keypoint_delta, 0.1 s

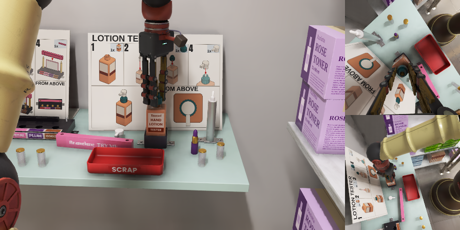R -37 338 955, 0 100 1, -60 1 -80, 38. Camera 487, 1 38 92, 100 -2 0

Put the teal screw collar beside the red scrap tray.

R500501500519499476482499523
